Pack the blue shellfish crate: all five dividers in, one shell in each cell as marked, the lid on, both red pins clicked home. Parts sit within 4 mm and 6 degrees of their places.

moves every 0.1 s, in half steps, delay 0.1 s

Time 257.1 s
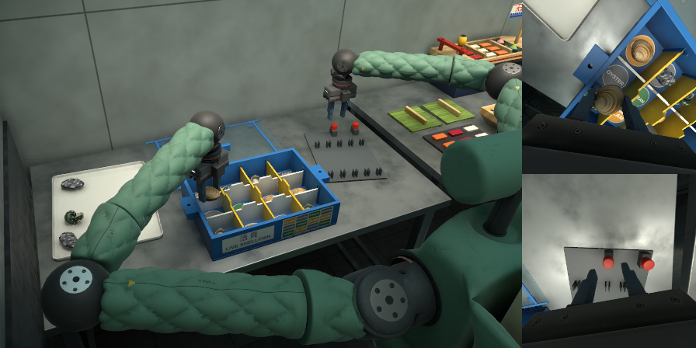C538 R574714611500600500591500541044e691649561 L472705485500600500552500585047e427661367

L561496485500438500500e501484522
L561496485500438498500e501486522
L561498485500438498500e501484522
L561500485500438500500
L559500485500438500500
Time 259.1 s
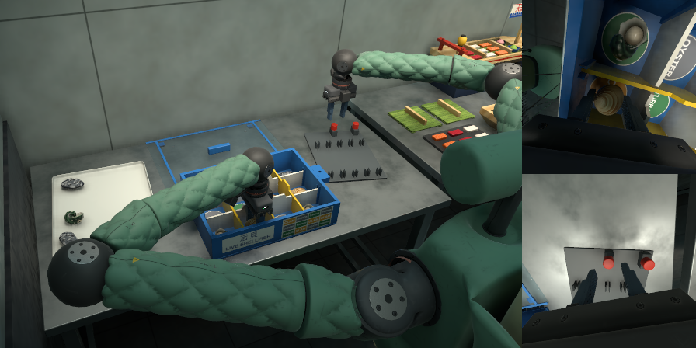C538 R574714611500600500591500541044e691649561 L501729478500600500454500589047e426660377

L502512498500500500510
L502500500500500500504
hold
hold
hold
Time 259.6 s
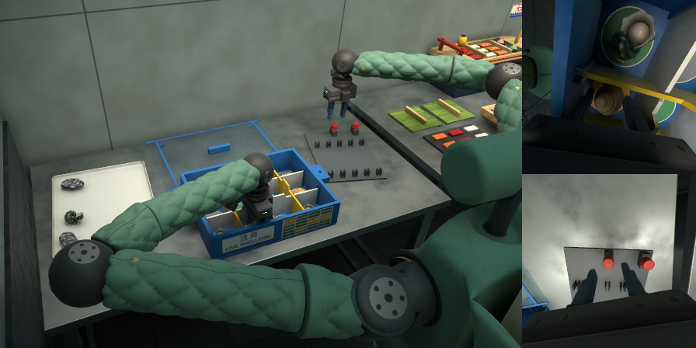C538 R574714611500600500591500541044e691649561 L501731478500600500454501589051e426661377

hold
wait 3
L502468500
L502438500
L502408498e506470498
L502390498e508462498
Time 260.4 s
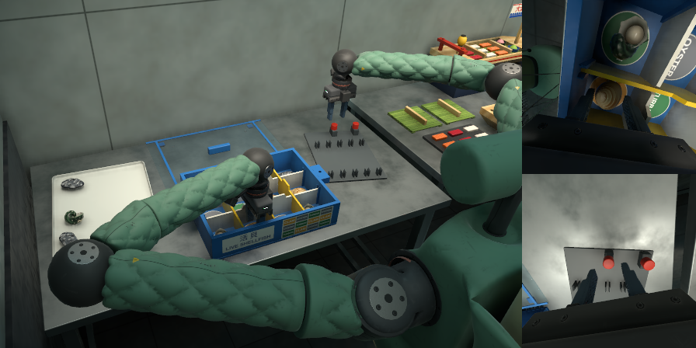C538 R574714611500600500591500541044e691649561 L501723478500600500454500589051e427658376

L502378498e508460500
L494384498500502500500e508468500
L456422494500508500500e503498478
L411468488500518500500e498532452
L385496483500526500500e497550442
